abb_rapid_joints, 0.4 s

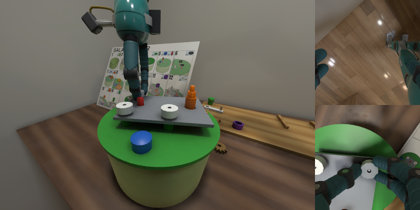R joints 95 45 -68 105 96 -94 98, 414 -56 154, -1 1 -100, 95 -30 -1, 14, tips 0 -16 145, 12 15 145, -12 15 146. L joints 90 128 -56 127 -56 101 -63, 233 419 302, 1 0 -100, -1 -100 0, 112, tips 0 65 146, 12 -64 147, -12 -64 147. Torso joints 478. Base. Head -18 24. Camera 195 -29 216, 87 -28 -41, -31 -95 0
T_ROB_R: MoveAbsJ [94.9,44.9,-67.5,104.8,95.5,-93.6,97.6], vmax, fine, tool0;
T_ROB_R: g_MoveTo 13.5;
T_ROB_R: Set_thumb [0.0,-15.6,145.0];
T_ROB_R: Set_index [11.5,14.7,145.4];
T_ROB_R: Set_middle [-11.5,15.4,145.5];
T_ROB_L: MoveAbsJ [90.1,127.5,-55.6,126.6,-55.9,100.9,-63.3], vmax, fine, tool0;
T_ROB_L: g_MoveTo 112.4;
T_ROB_L: Set_thumb [0.0,65.5,145.8];
T_ROB_L: Set_index [11.5,-63.9,146.9];
T_ROB_L: Set_middle [-11.5,-64.1,146.8];
Set_torso [478.0];
Set_base [0.0,0.0,0.0];
Set_head [-18.1,24.1];

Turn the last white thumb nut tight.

T_ROB_R: MoveAbsJ [95.1,45.0,-68.1,104.9,95.2,-93.2,126.4], vmax, fine, tool0;
T_ROB_R: g_MoveTo 0.0;
T_ROB_R: Set_thumb [0.0,1.9,137.2];
T_ROB_R: Set_index [11.5,3.5,141.6];
T_ROB_R: Set_middle [-11.5,4.5,141.8];
T_ROB_L: MoveAbsJ [90.2,127.5,-55.5,126.6,-55.8,100.9,-63.2], vmax, fine, tool0;
T_ROB_L: Set_thumb [0.0,66.4,146.0];
T_ROB_L: Set_index [11.5,-64.3,147.1];
T_ROB_L: Set_middle [-11.5,-64.5,146.9];
Set_base [-0.1,0.0,0.0];
